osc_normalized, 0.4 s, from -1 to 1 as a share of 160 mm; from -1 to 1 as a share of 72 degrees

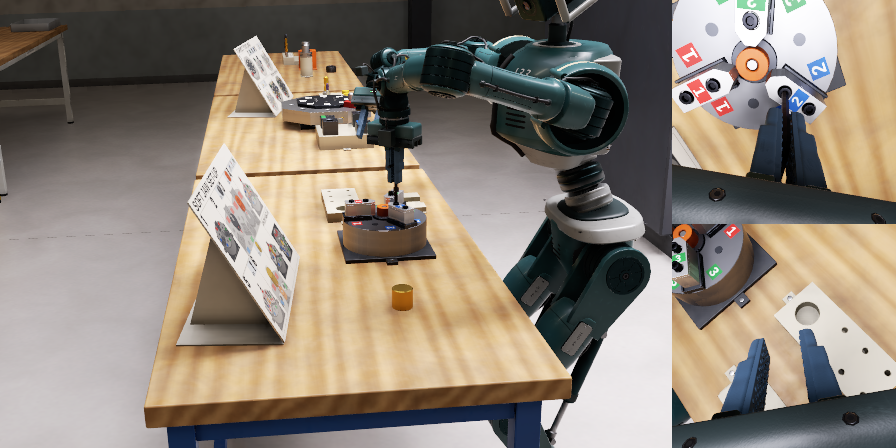R 402 -302 199, 31 55 -77, 86 -50 -1, 26. L 382 18 174, -1 0 -100, -80 60 1, 6. Base. Camera 672 1836 692, -8 -94 -32, -100 9 -2

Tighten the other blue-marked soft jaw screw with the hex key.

[0.000, 0.000, 0.000, 0.000, 0.000, 0.000, 0.53, 0.007, -0.020, -0.001, 0.004, -0.002, -0.534, 1.00, 0.000, 0.000, 0.000]
